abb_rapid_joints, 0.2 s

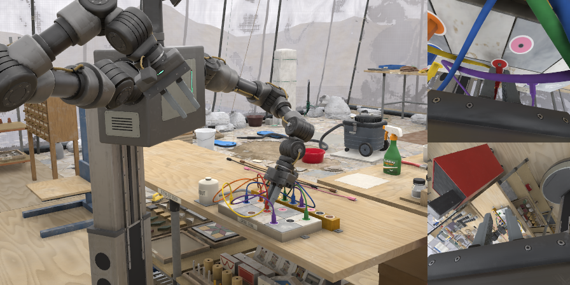R joints 146 85 -96 138 -79 36 34, 357 -361 501, 37 47 -80, -70 -42 -57, 24. L joints 48 61 -80 110 -63 4 10, 314 298 68, -26 -46 -85, 86 -50 0, 13. Torso joints 911. Base. Camera 882 -1325 659, -42 88 -21, 90 43 -2
T_ROB_R: MoveAbsJ [145.9,85.3,-96.3,137.8,-79.2,35.6,33.5], vmax, fine, tool0;
T_ROB_R: g_MoveTo 24.1;
T_ROB_L: MoveAbsJ [48.0,61.1,-79.9,109.6,-63.4,4.2,10.2], vmax, fine, tool0;
T_ROB_L: g_MoveTo 13.1;
Set_torso [911.0];
Set_base [0.0,0.0,0.0];

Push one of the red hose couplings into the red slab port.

T_ROB_R: MoveAbsJ [145.8,85.0,-96.4,137.6,-79.1,35.5,33.6], vmax, fine, tool0;
T_ROB_L: MoveAbsJ [48.7,60.6,-82.2,108.1,-61.7,4.4,9.2], vmax, fine, tool0;
T_ROB_L: g_MoveTo 0.0;
Set_base [-0.1,0.0,0.0];
